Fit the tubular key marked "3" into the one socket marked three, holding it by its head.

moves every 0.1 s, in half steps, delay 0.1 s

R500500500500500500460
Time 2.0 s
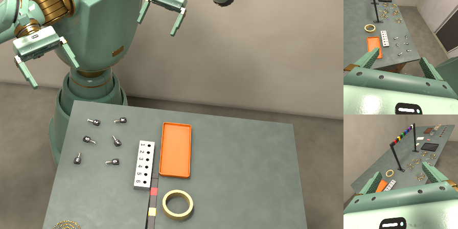C549 R448737475557538427421505439110e364767522 L512763562464556425411503545110e577778638

R500508500504502501460
R500522502513506503460
R502536501520508505468
R504548501527510508500
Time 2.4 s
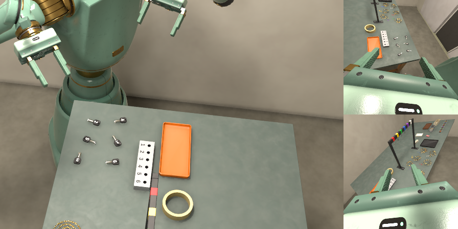C549 R448740475556541428419506441055e364766522 L512763562464556425411503545110e577778638

R504558501531512509500
R505562503533514510500
R505564505535514510500
R505564505535514510500
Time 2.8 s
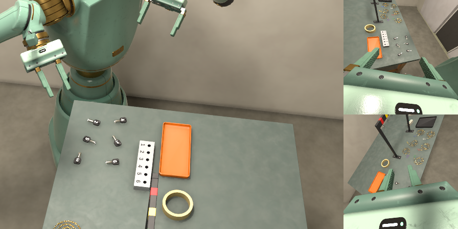C549 R449754475545562436413514452038e365762519 L512763562464556425411503545110e577778638

R505564505535516510500
R505564505535516510500
R505566505535514510500
R503566505535514510500e520496481
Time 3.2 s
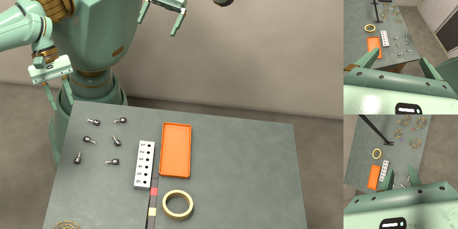C549 R450768476534580451407519467038e368759515 L512763562464556425411503545110e577778638

R504564507535514510500
R506564507535514510500
R506564509533514510500
R506564509533514508500 L499498502
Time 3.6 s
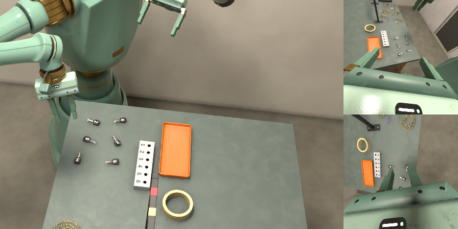C549 R452783477523593471403518482038e373757511 L512763562464556425411503545110e577778638

R506566509535514508500
R506566509535514510500
R506566509535514510500
R507568511535514508500
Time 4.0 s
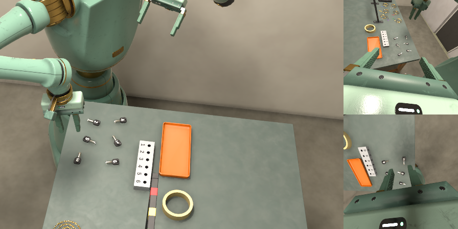C549 R453797479514599495401514497038e377755506 L512763562464556425411503545110e578777638

R507572511535514508500e530482478
R509572510533514508500e537474476 Le497500505
R509574510533512508500e543474473
R509574510531512507500e549478471
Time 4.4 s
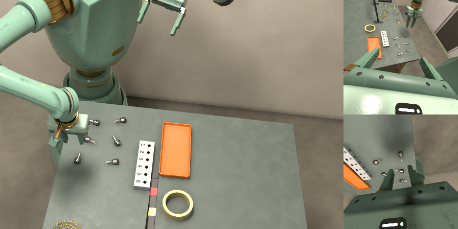C549 R455811481509598517401507509038e384751501 L512763562464556425411503545110e577777638

R507570511522510507500e546482476
R504558507513506503500e537486483
R501538506e522492490 Le500500500
R501516504
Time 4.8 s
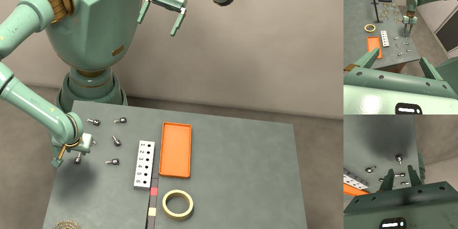C549 R456827482505594533401500517038e395747496 L512763562464556425411503545110e577777639

hold
R500498500500500500500
hold
hold
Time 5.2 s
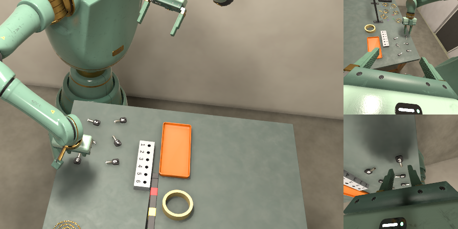C549 R457829482506594534401500517038e396746496 L512763562464556425411503545110e577777639

R499508502
R499520502e509496496
R500530502e519492493 Le502500500
R500536502e520492491
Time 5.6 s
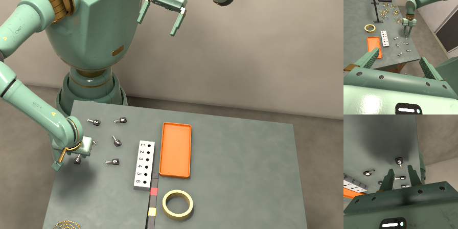C549 R457832483506594534401500517038e397746495 L512763562464556425411503545110e577777639

R501534504e519496493
R501524504e515496494
R499514502e508498498
Re502498500
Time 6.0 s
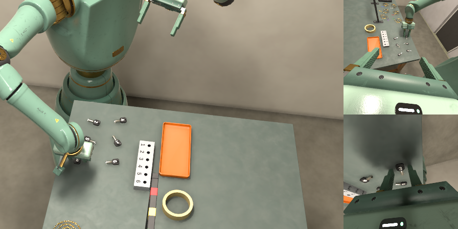C549 R457838483506594534401500517038e401745494 L512763562464556425411503545110e577777638

hold
hold
R500498502500500500462
hold
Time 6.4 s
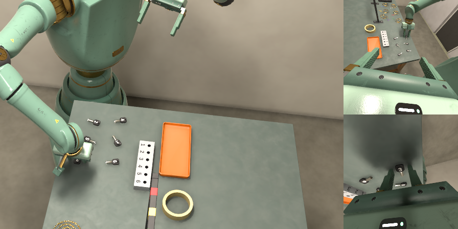C549 R457839483506594534401500517038e402745494 L512763562464556425411503545110e577777638

hold
R500500500
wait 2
R498478500497498497500
R497458503496496493500
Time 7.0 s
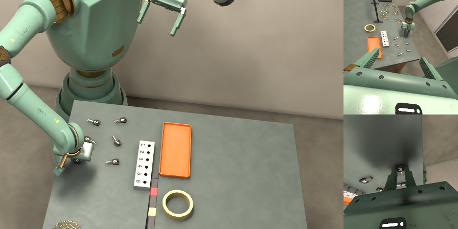C549 R457839483506594534401500517021e402745494 L512763562464556425411503545110e577777638

R495458503493490487500
R497468503487484481500
R500478502484482475500
R502482501483482473500
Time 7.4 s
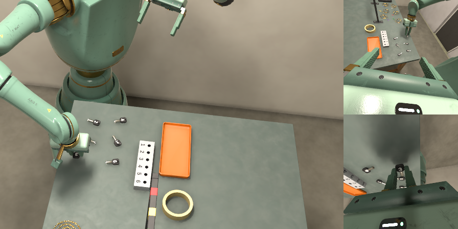C549 R456831483513595528401510510021e391745498 L512763562464556425411503545110e577777638

R502486501481482474500
R504486501481480474500
R506488500481480472500
R506490500481482472500
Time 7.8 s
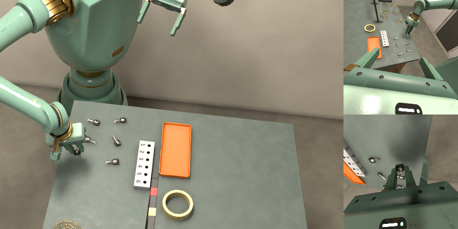C549 R456827484528594518405530492021e378759506 L512763562464556425411503545110e577777638

R506490500481484474500
R508490500479484474500e473542540
R510492500479482472500
R510492500479482472500
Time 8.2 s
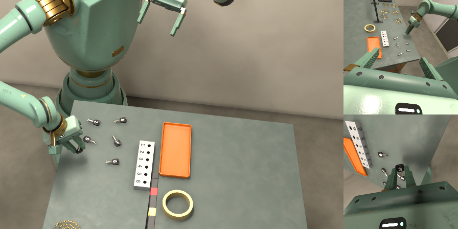C549 R458825483545589509415546475021e371772515 L512763562464556425411503545110e577777638

R512492499479484472500
R515492501479484472500
R516492498477484473500
R516492498477486473500
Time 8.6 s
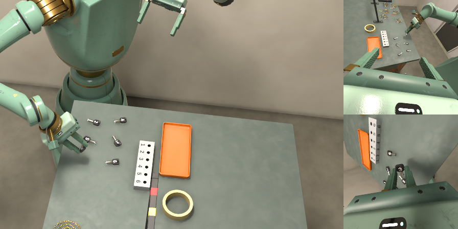C549 R461824483562579503430556456021e367780524 L512763562464556425411503545110e577777638

R518492500477486473500
R520492499477486473500
R522494499475486475500
R524494498475486475500
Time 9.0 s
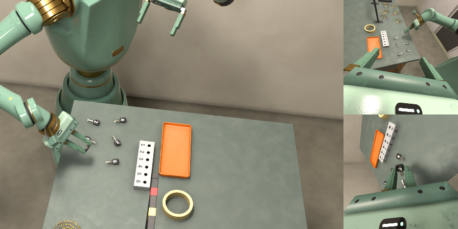C549 R465822483576565498448559439021e367788530 L512763562464556425411503545110e577777638

R526492498475488475500
R529494499473488476500
R533494500471488476500
R537492499471488476500
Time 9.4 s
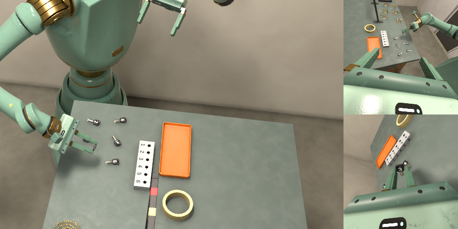C549 R470821482587550495465553423021e369796535 L512763562464556425411503545110e577777638

R543492498470488479500
R547494499468488481500
R553494499468490485500
R562494499466490488500
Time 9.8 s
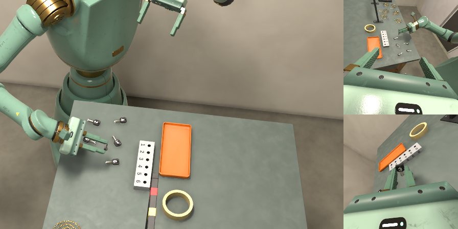C549 R478820482593536494479541411021e376805536 L512763562464556425411503545110e577777638

R572496501464490495500
R583498502463492501500
R589502503467492508500e557512457
R590508504474494513500
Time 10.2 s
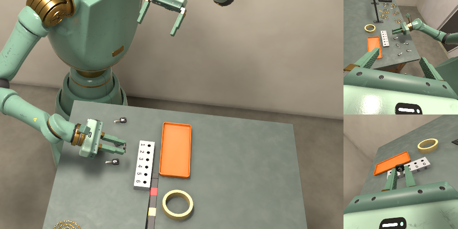C549 R495820482596528493489514402021e386810531 L512763562464556425411503545110e577777638

R576516506482496511500
R555522505489498507500
R528520503
R506512500
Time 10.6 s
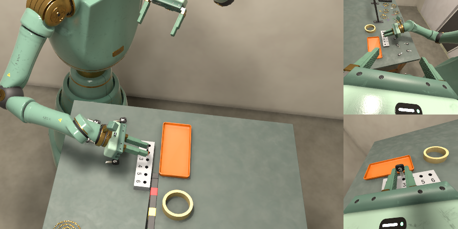C549 R511822483594533492492499400021e398812524 L512763562464556425411503545110e577777638

R498506500500500502500
hold
hold
R496508501500500502500
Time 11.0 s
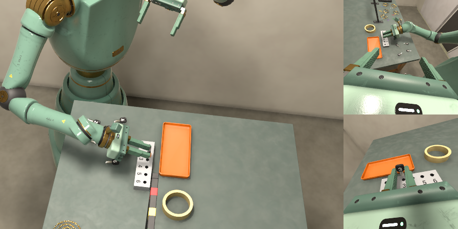C549 R513825483594534492492498400021e399813524 L512763562464556425411503545110e577777638

R492518500
R492520500502500501500
R496514501
R500510502
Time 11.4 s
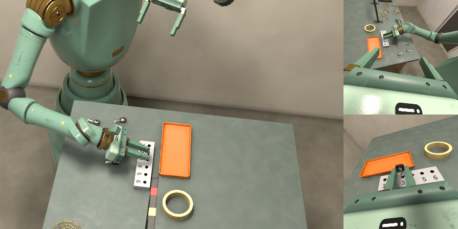C549 R512828483593535492492499400021e399813524 L512763562464556425411503545110e577777638

R500506500
hold
hold
hold
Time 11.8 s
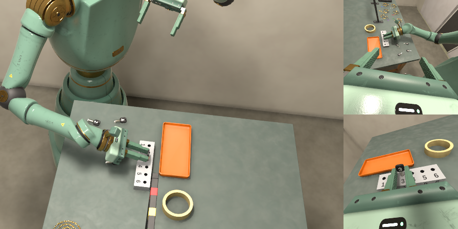C549 R512830483593535493492499400021e399813525 L512763562464556425411503545110e577777638

R500502500
R500506500
R500510500
R499512502
R499510502
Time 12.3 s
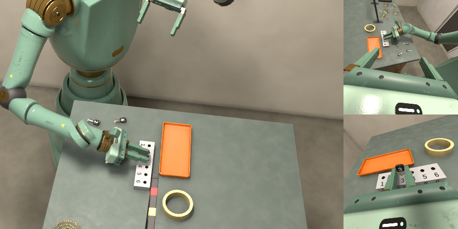C549 R512831483593536493492499400021e399814525 L512763562464556425411503545110e577777638

R500508500
hold
hold
hold
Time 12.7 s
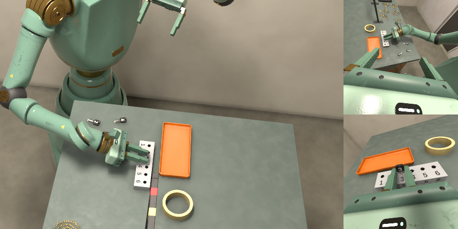C549 R512832483593535493493499400021e399814526 L512763562464556425411503545110e577777638

R500504500500502502524
hold
hold
hold
R496486501
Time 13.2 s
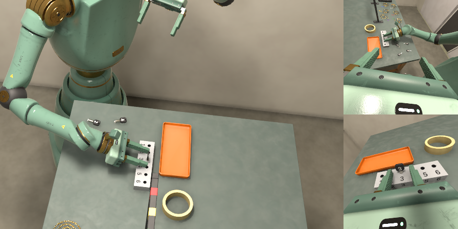C549 R512833483593536492492499400045e399814526 L512763562464556425411503545110e577777638

R490466502
R482446502
R472432503
R466424504
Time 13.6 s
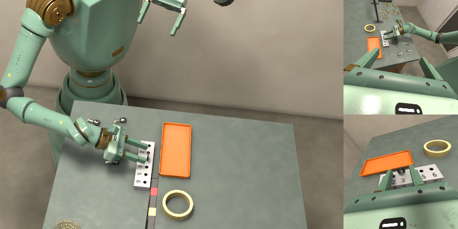C549 R510826483593536492491499400045e397812524 L512763562464556425411503545110e577777638

R464424505
R468432504
R472446503500498500500
R482464502e485488499
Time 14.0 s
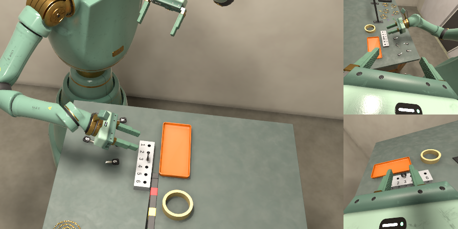C549 R503810483593536492491499400045e388804521 L512763562464556425411503545110e577777638

R492484502
hold
hold
hold
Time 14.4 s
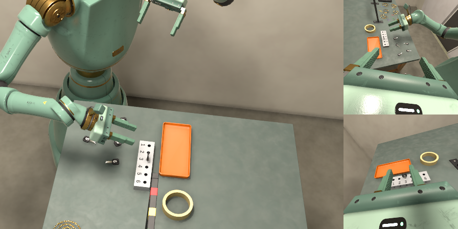C549 R500806484593536492492499400045e387802521 L512763562464556425411503545110e577777638

hold
hold
hold
hold
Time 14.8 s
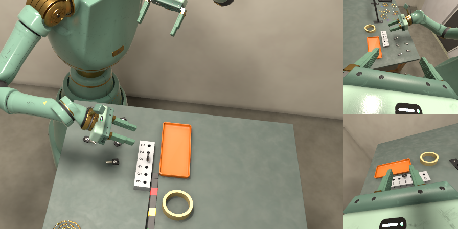C549 R500806484593536492492499400045e387803521 L512763562464556425411503545110e577777638

hold
hold
hold
hold
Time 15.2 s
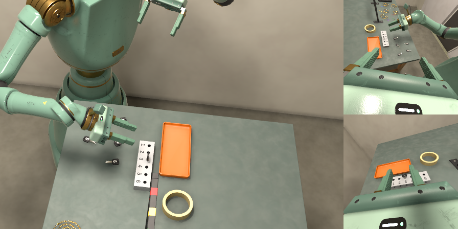C549 R500806484593536492492499400045e387803521 L512763562464556425411503545110e577777638

done
